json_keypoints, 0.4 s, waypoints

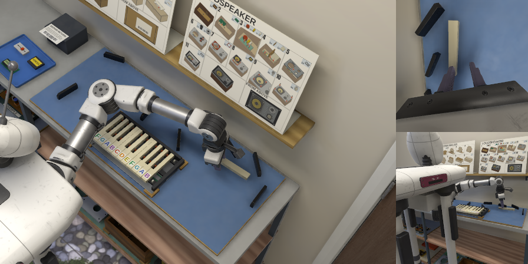R 727 -263 60, 20 -9 -97, -92 -37 -16, 35. Base. Camera -78 -715 1480, 48 33 -81, 65 -76 7
{"arm": {"points": [702.0, -252.2, 176.5, 751.9, -253.0, 63.9, 701.1, -273.3, 55.2]}, "base": [0.0, 0.0, 0.000]}

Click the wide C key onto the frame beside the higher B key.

{"arm": {"points": [732.5, -273.7, 173.3, 785.3, -293.6, 63.8, 731.3, -298.4, 52.6]}, "base": [-0.1, -0.5, 0.000]}
